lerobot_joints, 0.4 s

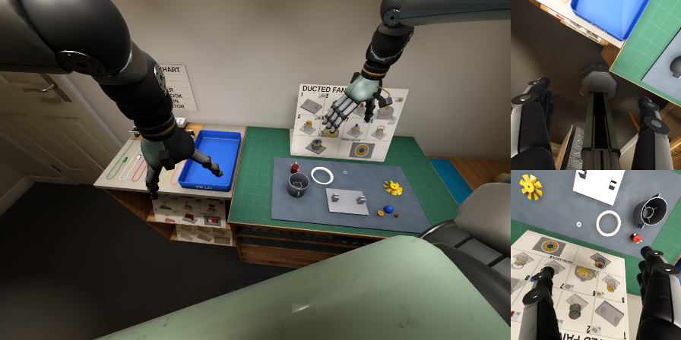R joints -29 134 19 95 -68 35 31, 513 -459 1101, 0 0 -100, 0 100 0, 126, tips 0 -75 145, 23 74 147, 0 74 147, -23 74 147. L joints 132 24 -105 122 -71 33 -82, 406 69 1121, 0 0 -100, 0 -100 0, 126, tips 0 76 145, 23 -74 147, 0 -74 147, -23 -74 147. Torso joints 749. Base. Camera 129 -20 1468, 59 -17 -79, -28 -96 0
{"right_j1.pos": -29.2, "right_j2.pos": 133.7, "right_j3.pos": 19.3, "right_j4.pos": 94.8, "right_j5.pos": -68.2, "right_j6.pos": 35.4, "right_j7.pos": 30.5, "right_grip.pos": 100, "right_thumb_x.pos": 0.0, "right_thumb_y.pos": -75.3, "right_thumb_z.pos": 145.1, "right_index_x.pos": 23.0, "right_index_y.pos": 73.6, "right_index_z.pos": 146.7, "right_middle_x.pos": 0.0, "right_middle_y.pos": 73.6, "right_middle_z.pos": 146.7, "right_ring_x.pos": -23.0, "right_ring_y.pos": 73.6, "right_ring_z.pos": 146.7, "left_j1.pos": 131.8, "left_j2.pos": 23.8, "left_j3.pos": -105.1, "left_j4.pos": 121.8, "left_j5.pos": -71.4, "left_j6.pos": 33.5, "left_j7.pos": -81.6, "left_grip.pos": 100, "left_thumb_x.pos": 0.0, "left_thumb_y.pos": 75.7, "left_thumb_z.pos": 144.9, "left_index_x.pos": 23.0, "left_index_y.pos": -74.0, "left_index_z.pos": 146.6, "left_middle_x.pos": 0.0, "left_middle_y.pos": -74.0, "left_middle_z.pos": 146.6, "left_ring_x.pos": -23.0, "left_ring_y.pos": -74.0, "left_ring_z.pos": 146.6, "t1.pos": 749.1, "forward.pos": 0.0, "left.pos": 0.0, "turn_left.pos": 0.0}

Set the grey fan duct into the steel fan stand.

{"right_j1.pos": -28.9, "right_j2.pos": 133.3, "right_j3.pos": 19.0, "right_j4.pos": 94.9, "right_j5.pos": -68.2, "right_j6.pos": 35.3, "right_j7.pos": 30.3, "right_grip.pos": 100, "right_thumb_x.pos": 0.0, "right_thumb_y.pos": -75.3, "right_thumb_z.pos": 145.1, "right_index_x.pos": 23.0, "right_index_y.pos": 73.6, "right_index_z.pos": 146.8, "right_middle_x.pos": 0.0, "right_middle_y.pos": 73.6, "right_middle_z.pos": 146.8, "right_ring_x.pos": -23.0, "right_ring_y.pos": 73.6, "right_ring_z.pos": 146.8, "left_j1.pos": 131.8, "left_j2.pos": 23.5, "left_j3.pos": -105.0, "left_j4.pos": 121.8, "left_j5.pos": -71.5, "left_j6.pos": 33.5, "left_j7.pos": -81.2, "left_grip.pos": 100, "left_thumb_x.pos": 0.0, "left_thumb_y.pos": 75.7, "left_thumb_z.pos": 144.9, "left_index_x.pos": 23.0, "left_index_y.pos": -74.0, "left_index_z.pos": 146.6, "left_middle_x.pos": 0.0, "left_middle_y.pos": -74.0, "left_middle_z.pos": 146.6, "left_ring_x.pos": -23.0, "left_ring_y.pos": -74.0, "left_ring_z.pos": 146.6, "t1.pos": 749.1, "forward.pos": 9.5, "left.pos": 18.0, "turn_left.pos": 4.3}
